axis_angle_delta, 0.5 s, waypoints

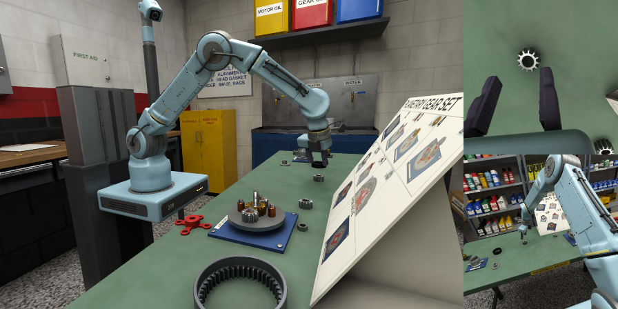R 651 172 73, 15 29 -95, 87 -49 -1, 46. Camera 698 -627 256, -42 88 -20, 90 42 -3

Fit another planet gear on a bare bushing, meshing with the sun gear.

position: 0.0 0.7 -5.3; rotation: -0.46 -0.89 -0.02 0.5
